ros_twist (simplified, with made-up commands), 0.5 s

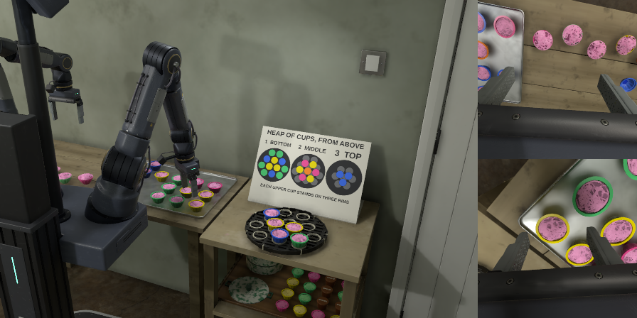R 345 -289 844, 7 -7 -100, 67 75 -1, 75. L 410 251 1031, 0 0 -100, 0 100 0, 110. Base. Camera -1058 -902 1644, 87 27 -41, 30 -95 2

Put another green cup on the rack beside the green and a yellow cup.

right_twist: {linear: {x: 0.028, y: 0.105, z: -0.043}, angular: {x: 0.01, y: 0.01, z: 0.17}}
right_gripper: {position: 0.075}
left_twist: {linear: {x: 0.000, y: 0.001, z: 0.000}, angular: {x: 0.00, y: 0.00, z: 0.00}}
left_gripper: {position: 0.110}
cmd_vel: {linear: {x: 0.000, y: 0.000}, angular: {z: 0.000}}
